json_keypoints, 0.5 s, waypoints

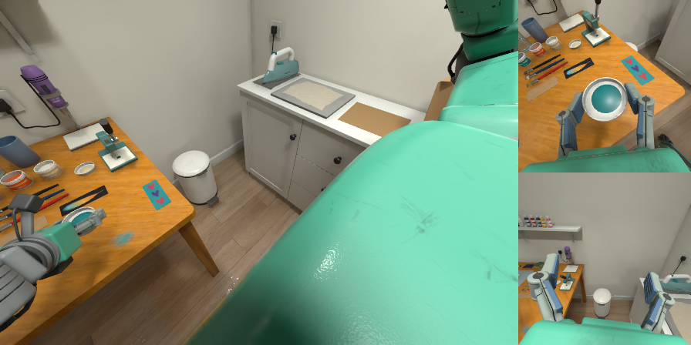R 399 -422 1329, 100 2 -7, 1 -98 -19, 116. L 514 71 895, 76 -32 -57, -40 -92 0, 61. Base. Camera 96 -59 1269, 46 -48 -74, -72 -69 0
{"right": {"points": [279.8, -424.1, 1337.4, 399.0, -354.8, 1341.9, 400.0, -488.3, 1315.8]}, "left": {"points": [423.8, 109.3, 963.3, 498.3, 33.2, 894.6, 530.5, 108.0, 894.9]}, "base": [0.0, 0.0, 0.000]}

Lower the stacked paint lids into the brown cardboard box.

{"right": {"points": [279.9, -424.0, 1337.3, 399.0, -354.7, 1341.9, 400.0, -488.2, 1315.9]}, "left": {"points": [345.7, 81.8, 1011.8, 415.9, 4.0, 943.2, 449.7, 67.4, 943.5]}, "base": [-0.1, 0.0, 0.000]}
